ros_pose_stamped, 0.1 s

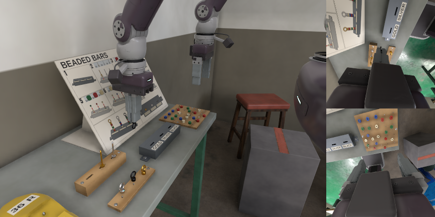R 439 -220 171, 1 0 -100, -1 -100 0, 94. L 519 100 133, 1 0 -100, -100 0 -1, 3. Base. Camera 206 540 389, 42 -82 -40, -89 -46 1
right_pose: {position: {x: 0.4389, y: -0.2199, z: 0.1714}, orientation: {x: 1.000, y: -0.004, z: 0.003, w: 0.001}}
right_gripper: {position: 0.0940}
left_pose: {position: {x: 0.5189, y: 0.1003, z: 0.1325}, orientation: {x: -0.707, y: 0.707, z: -0.002, w: 0.005}}
left_gripper: {position: 0.0029}
base: {forward: 0.0000, left: 0.0000, turn_left: 0.000}

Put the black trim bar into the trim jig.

right_pose: {position: {x: 0.4390, y: -0.2200, z: 0.1713}, orientation: {x: 1.000, y: -0.004, z: 0.003, w: 0.000}}
left_pose: {position: {x: 0.5094, y: 0.0485, z: 0.1306}, orientation: {x: -0.706, y: 0.708, z: -0.004, w: 0.002}}
left_gripper: {position: 0.0000}
